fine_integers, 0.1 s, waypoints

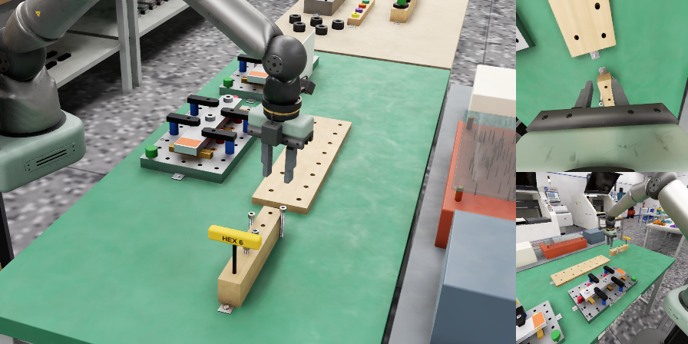R 169 -608 935, 0 0 -100, 18 -98 0, 34. Base. Camera -694 -1235 1547, 68 53 -50, 63 -78 3
16870,-60778,93455,-31258,-2808,30,3388,0,0,0

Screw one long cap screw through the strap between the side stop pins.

14389,-64071,92955,-30943,-5252,34,3388,30,16,-2
